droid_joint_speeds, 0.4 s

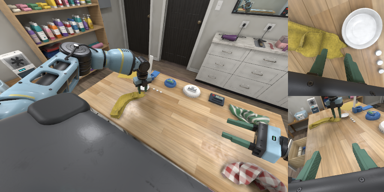R joints 37 27 -7 110 -88 79 -48, 464 -143 1017, 17 92 -34, 98 -18 -2, 68. L joints 109 41 -114 74 98 -68 -93, 571 326 889, 0 0 -100, 83 -56 0, 37. Torso joints 472. Base. Head 32 47. Camera 137 42 1391, 58 36 -73, 53 -85 0

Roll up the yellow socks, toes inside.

[0.00, 0.00, 0.00, 0.00, 0.00, 0.00, 0.00, 0.38, -0.12, -0.06, 0.01, -0.10, -0.03, 0.08, -0.02, 0.66, 0.000, 0.000, 0.000, 0.000, 0.00, 0.00]
